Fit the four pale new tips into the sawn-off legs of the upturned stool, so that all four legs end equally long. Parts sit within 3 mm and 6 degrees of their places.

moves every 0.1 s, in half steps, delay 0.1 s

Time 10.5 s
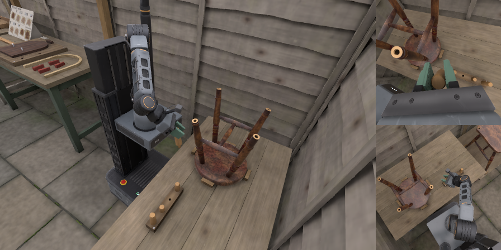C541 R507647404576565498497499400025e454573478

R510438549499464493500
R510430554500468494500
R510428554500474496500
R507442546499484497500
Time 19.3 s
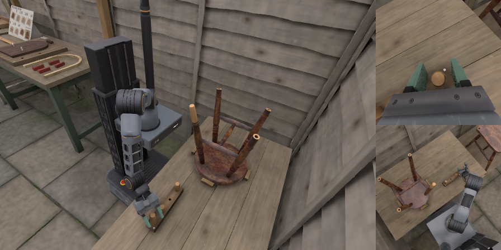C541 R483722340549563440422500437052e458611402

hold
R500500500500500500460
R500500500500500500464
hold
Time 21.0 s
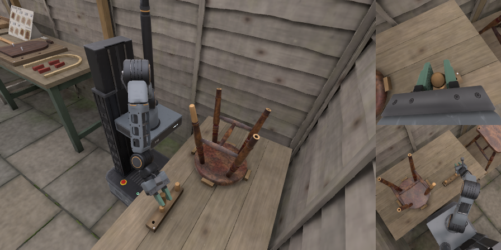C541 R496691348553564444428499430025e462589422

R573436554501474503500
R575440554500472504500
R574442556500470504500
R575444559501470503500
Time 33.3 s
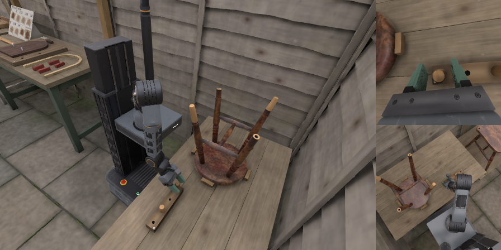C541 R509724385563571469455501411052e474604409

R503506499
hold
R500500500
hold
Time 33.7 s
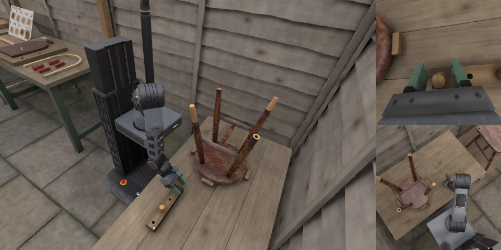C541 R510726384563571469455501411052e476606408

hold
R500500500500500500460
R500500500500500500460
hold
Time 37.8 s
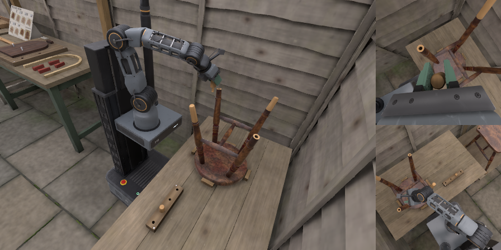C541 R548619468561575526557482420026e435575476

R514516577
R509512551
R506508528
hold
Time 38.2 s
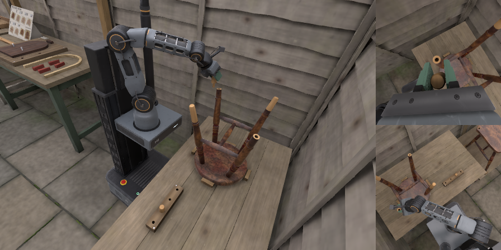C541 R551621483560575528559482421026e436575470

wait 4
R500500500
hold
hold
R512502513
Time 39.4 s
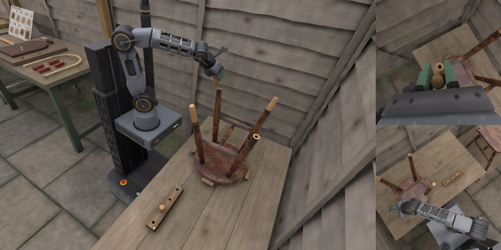C541 R556623488560575528560482422026e441573469

R518514514
R510514508
R506512502
R503514497
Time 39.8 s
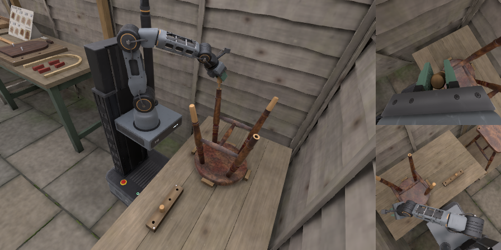C541 R560626492560575528560482422026e447573469

R502516496
R500516496
R500516496
hold
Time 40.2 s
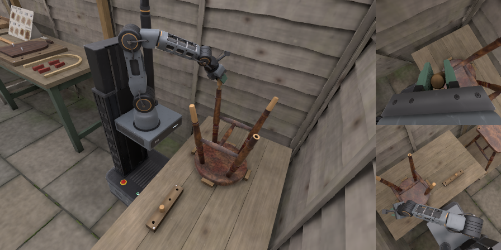C541 R560630491560575528560482422026e448572469

R501504498
hold
hold
R501510498
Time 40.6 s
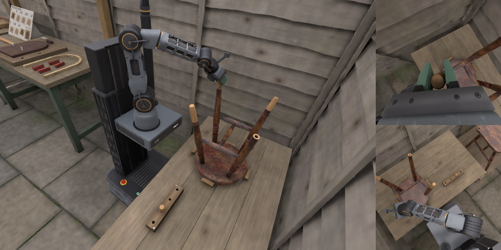C541 R560631491560575528560482422026e448572469

R502520494
R502522494
R502516496
R502510496
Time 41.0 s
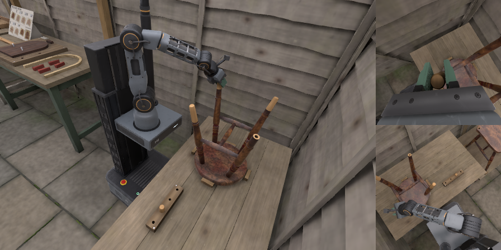C541 R561635490560575528560482422026e449572469

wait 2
R501504498500500500526
R500502500
hold
R500500500
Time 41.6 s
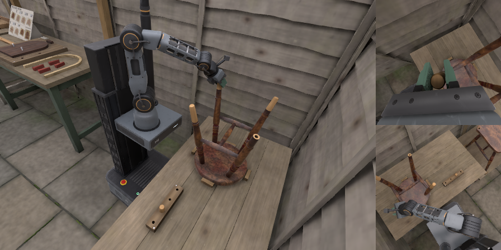C541 R561635490560575528560482422026e449572469

hold
hold
hold
hold
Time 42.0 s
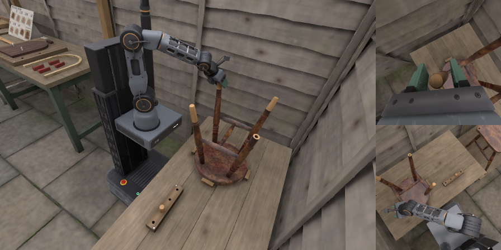C541 R561635490560575528560482422052e449572469

hold
hold
R488480493
R474456485
R461434473
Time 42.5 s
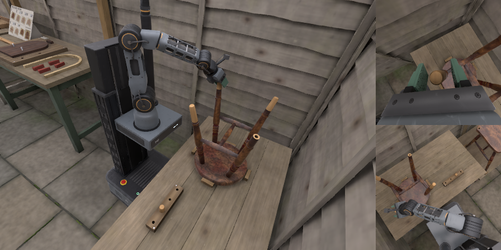C541 R559632489560575528560482422052e448573469

R456424459500502500500
R456426439500504500500
R462436424500506500500
R469450407500508500500
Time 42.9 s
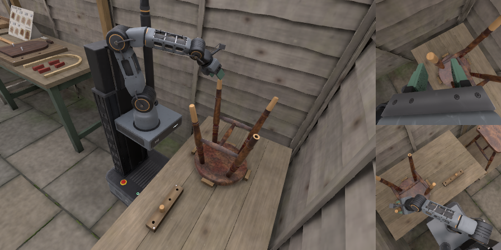C541 R550616478561574527558482421052e435575471

R476464400502510501500
R481480393503512499500
R484492390503514499500
R485502388503518499500
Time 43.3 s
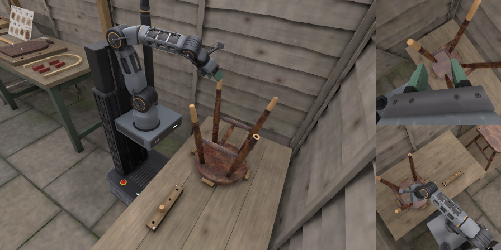C541 R545609456564573524551483416052e434576478

R484510386503520499500
R483520387503520499500
R480528390503520499500
R476534393503520499500
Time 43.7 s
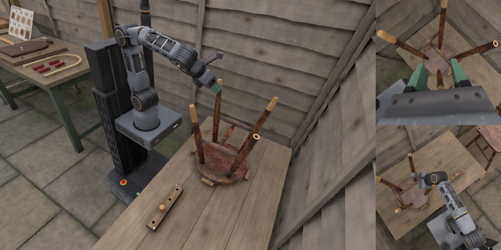C541 R541611432567572517539485409052e442574481

R471540395504522500500
R467546400504524500500
R459552404503526499500
R454560410503526499500
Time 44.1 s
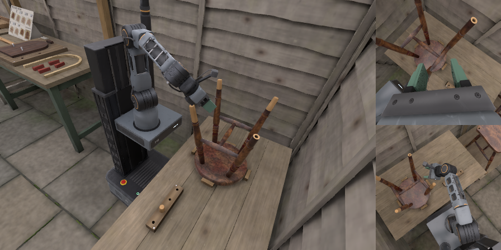C541 R532621408570571507521488403052e452572476

R450566417504526500500
R447570424504528500500
R444572430503530499500
R441578437502530501500
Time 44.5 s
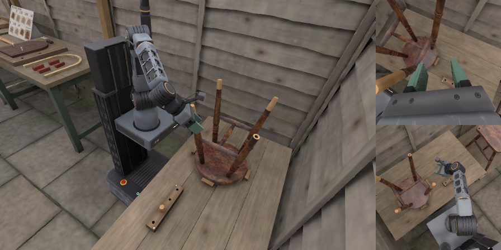C541 R522634393571570496504491401052e455572471

R442584442504532502500
R441586448504534500500
R440588452504534500500
R441592454503534499500
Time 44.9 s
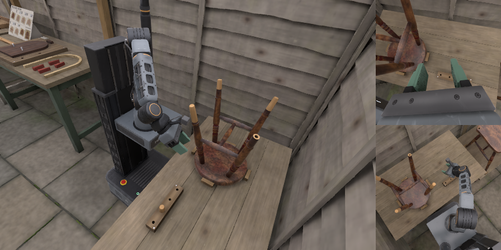C541 R510651381569570482480494402052e457572463

R444594458503534499500
R446594463504536500500
R448598464504536500500
R452600465503534499500
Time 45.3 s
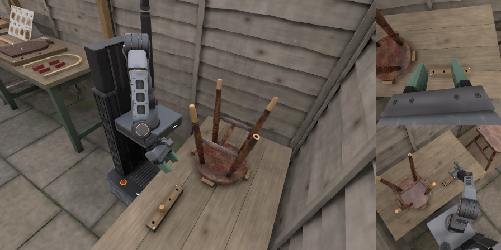C541 R498671373563570466456497410052e458575450

R455602467503532499500
R461602469504528500500
R467604469502522501500
R476604469500516500500
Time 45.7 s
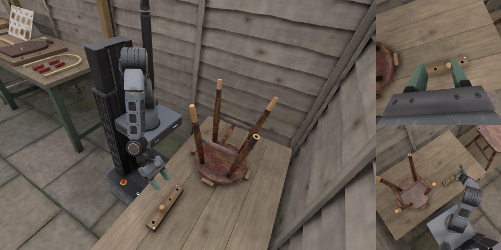C541 R488694366555570455437500422052e458582432

R486598471500510500500
R496576477502506501500
R505552483
R506526491
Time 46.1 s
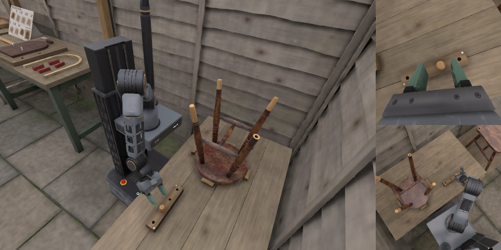C541 R486713360552571452432500426052e459597412

R502510496
hold
hold
hold
R509518495
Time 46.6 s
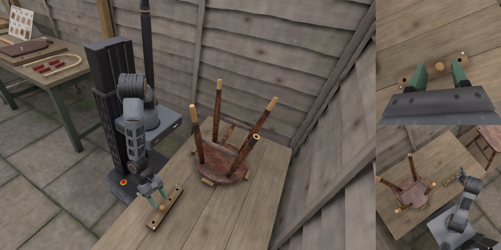C541 R487715359552571452432500426052e459598411

R515536489
R519546484
R520548482
R517540485
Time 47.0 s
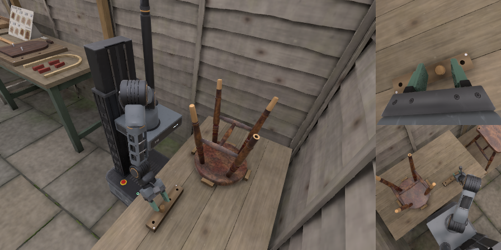C541 R489721357552571452432500426052e461604407

R511528489500500500484
R505514493
R503508497
hold
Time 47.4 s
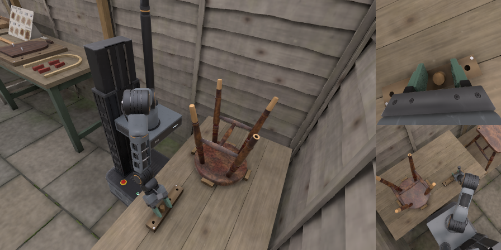C541 R492728355552571452432500426052e463610403

hold
R500500500500500500460
hold
hold
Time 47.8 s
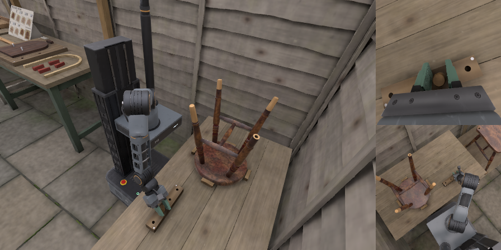C541 R492728355552571452432500426027e464611403

hold
hold
hold
R499484502
R499466502
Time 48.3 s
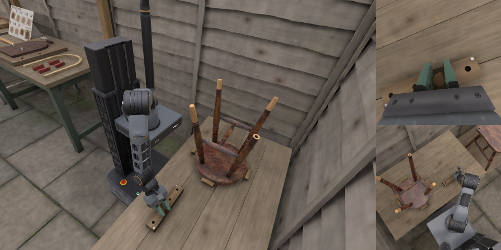C541 R492727355552571452432500426025e464610403

R500450500
R504440502
R515424506501498498500
R529412514501494498500
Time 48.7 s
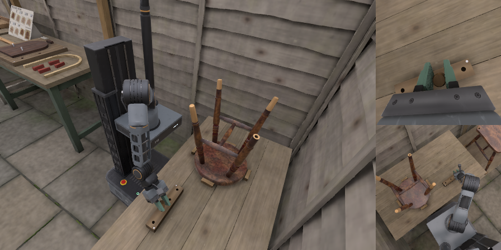C541 R493716355552571452432500426025e463603408

R545412523503488499500
R558414528504484500500
R566422529504478500500
R570428530505476498500
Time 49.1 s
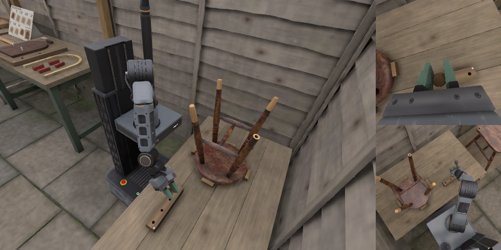C541 R503697360557572459440502420025e465589422

R573430532507474499500
R575428533507474499500
R573430532507476499500
R574428530507476499500
